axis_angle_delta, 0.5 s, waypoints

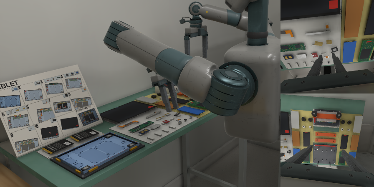R 512 -511 201, 0 0 -100, -25 -97 0, 128. L 459 -132 48, -27 4 -96, -13 -99 0, 41. Base. Camera -238 1055 548, 57 -77 -29, -82 -57 -8

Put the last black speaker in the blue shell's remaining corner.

right position: 0.0 0.0 0.0
left position: -0.3 -4.1 -1.3; rotation: -0.02 0.15 0.99 14.5
base: 0.0 0.0 0.0
